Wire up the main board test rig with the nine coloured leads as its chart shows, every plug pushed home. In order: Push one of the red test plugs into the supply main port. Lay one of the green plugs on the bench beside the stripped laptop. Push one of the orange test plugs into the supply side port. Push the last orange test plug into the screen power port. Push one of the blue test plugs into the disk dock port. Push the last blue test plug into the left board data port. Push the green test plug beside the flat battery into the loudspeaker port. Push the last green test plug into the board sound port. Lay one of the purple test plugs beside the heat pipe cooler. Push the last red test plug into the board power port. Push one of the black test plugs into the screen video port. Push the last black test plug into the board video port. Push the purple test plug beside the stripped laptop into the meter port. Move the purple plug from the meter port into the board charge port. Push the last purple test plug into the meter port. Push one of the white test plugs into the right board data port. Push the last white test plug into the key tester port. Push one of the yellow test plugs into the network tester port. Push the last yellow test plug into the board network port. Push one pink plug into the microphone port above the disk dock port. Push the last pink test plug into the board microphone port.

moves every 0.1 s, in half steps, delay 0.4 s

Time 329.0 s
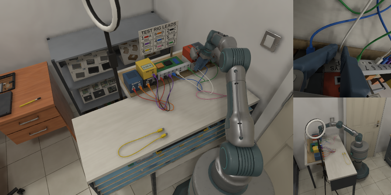C547 R577705506469595503413473458026e589619412

R501490497
R504480495
R507466495
R511454495
R522452475
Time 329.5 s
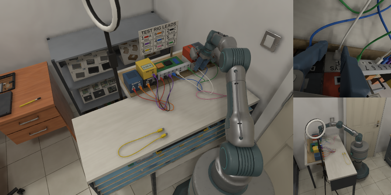C547 R577705506469595503413473458040e589619412

R537458441
R537470433
R519484460
hold
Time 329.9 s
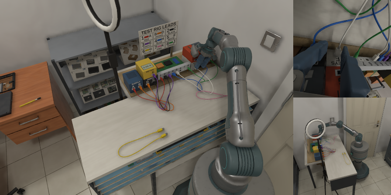C547 R579698506469595503413473458040e590616409

hold
hold
hold
hold
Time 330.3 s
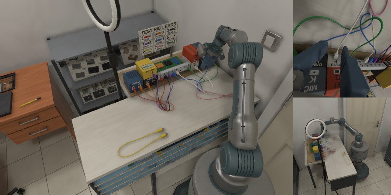C547 R585693496468595504413473458040e592607403

R498496497
hold
hold
hold
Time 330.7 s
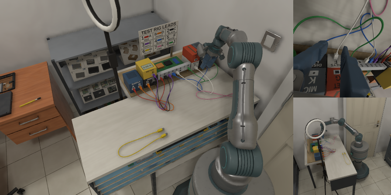C547 R585694496469595503413473458040e592607403

R510496469499498491500
R521498439498498482500
R529494415499498477500
R532496405498496472500
R531496411498496472500
R527496423497498475500
R523498438496500481500
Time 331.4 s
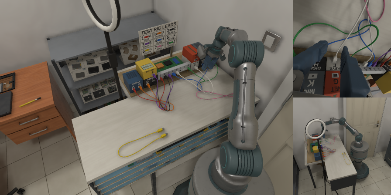C547 R588694489476597502412479458040e590599395

R516498453497500485500
R508498473
R502496489
hold
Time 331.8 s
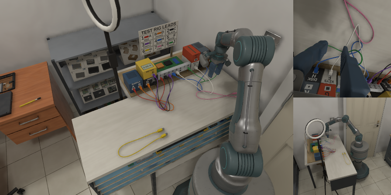C547 R594694471494600501410495456040e588589383

hold
hold
hold
hold
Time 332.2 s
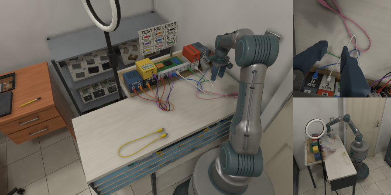C547 R596694467499600500410499456040e587588381

R498498497
hold
R499498498
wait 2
B499496500
B498485500
B497473500
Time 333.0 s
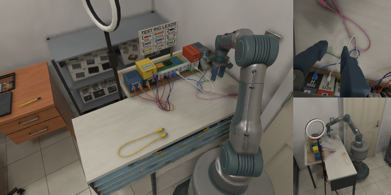C547 R596694467499600500410499456040e587588381

R504498499500500500500 B497469500
R502498499 B497478500
hold
hold
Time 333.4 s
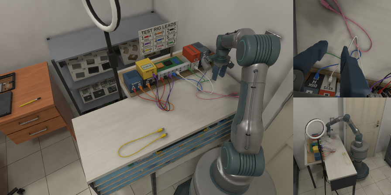C547 R601694469500600500410499456040e593588383

hold
hold
hold
hold
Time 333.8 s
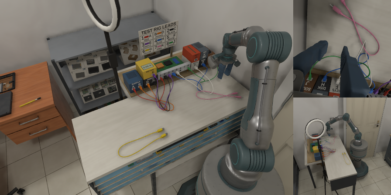C547 R606694470500600500410499456040e598588385

hold
R471496472500512500520
R441494446503526501500
R418488427503536501500
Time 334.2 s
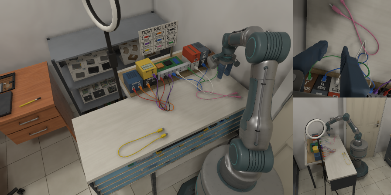C547 R607694471499600500410499456040e598588385

R410488421503538501500
R406490419501540502500
R406492417501542502500
R408492415501542502500
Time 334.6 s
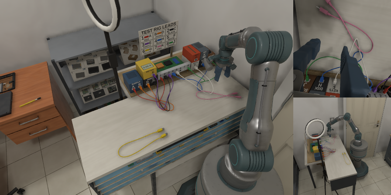C547 R596693461499600501404500471060e594583377

R406490417501540502500
R406490417501540502500
R406494417501542502500
R406502417499542503500
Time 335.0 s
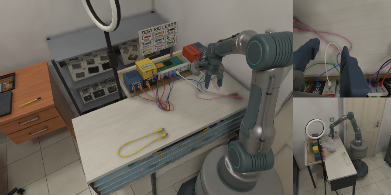C547 R577692444500600502400500501060e587577362

R407508418499540503500
R407514418498540501500
R407518418500540500500
R407520421501540502500
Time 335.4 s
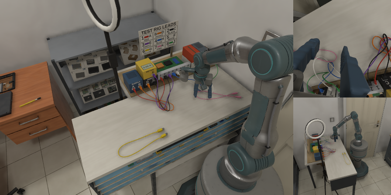C547 R557691427501600504405500532060e584574350

R408520420499540503500
R408520420499540503500
R408520420499540503500
R413520424498538501500
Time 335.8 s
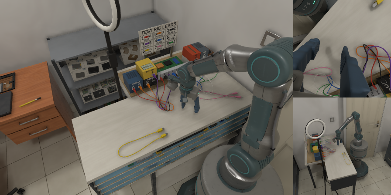C547 R537695410503600504419500558060e580573345

R421518431498536501500
R436514442498528501500
R452508458499522503500
R474504477
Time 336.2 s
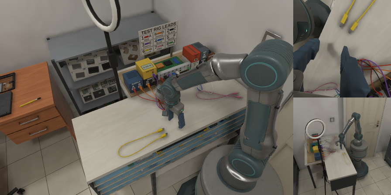C547 R518700393504600504439500579060e573574345

R492500491
R500498500498500501500
hold
R502500499500500500460
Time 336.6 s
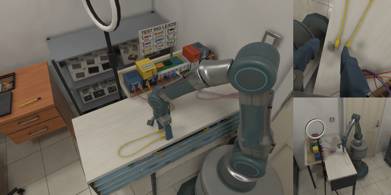C547 R508702383505600503453499588060e567575344

R497512495501498502460
R493524493499496503460
R491526494499496503470
R492522496
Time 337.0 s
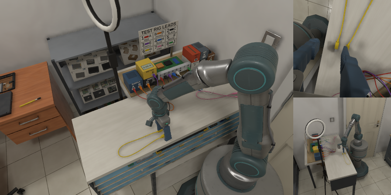C547 R507703383505600503453500588060e566576345

R497522495
R501524497
R502522499
R503518498
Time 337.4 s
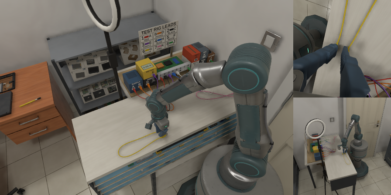C547 R505708382503600503451499587014e562577346

R504506495505498504500
R505504494509498506500
R508504490513500508500
R509506489512500506500
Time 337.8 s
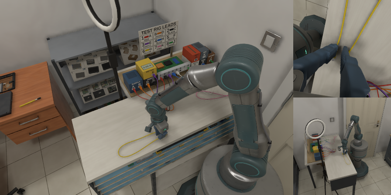C547 R505712382503600503451499587013e559578348

R510508486508500504500
R510510486
R509514489
R508516490
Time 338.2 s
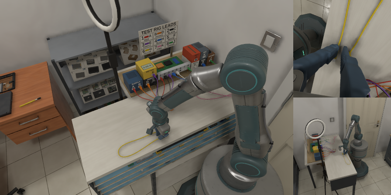C547 R506712380499599510451491586012e563577345

R507514493513500508500
R508508490525500515497
R508508490518500512500
hold
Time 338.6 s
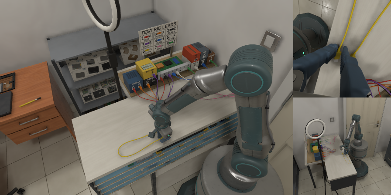C547 R507714378498599511451489586016e563576344

R507510495500500500500
hold
hold
hold
